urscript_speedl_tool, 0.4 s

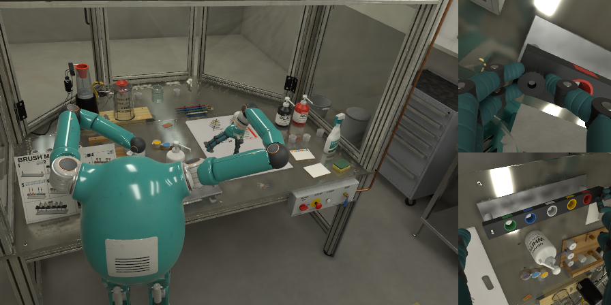R 76 991 1391, -41 91 -2, -85 -39 -34, 126, tips 0 -75 146, 12 74 147, -12 74 147. L -293 1210 1350, 1 100 0, 68 0 74, 18, tips 0 17 145, 12 -18 146, -12 -18 146. Base. Camera 1334, 6 58 81, 99 -11 0

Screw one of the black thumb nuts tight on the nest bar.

speedl(in_tool([0.000, 0.000, 0.000, 0.00, 0.00, 0.00]), a=5) # right
rq_move(0) # right
set_thumb([0.000, 0.000, 0.000]) # right
set_index([0.000, 0.000, 0.000]) # right
set_middle([0.000, 0.000, 0.000]) # right
speedl(in_tool([-0.003, -0.001, 0.001, 0.01, 0.00, 0.98]), a=5) # left
rq_move(255) # left
set_thumb([0.000, -0.025, -0.011]) # left
set_index([0.000, 0.022, -0.007]) # left
set_middle([0.000, 0.024, -0.008]) # left
set_base([0.000, 0.000, 0.000])
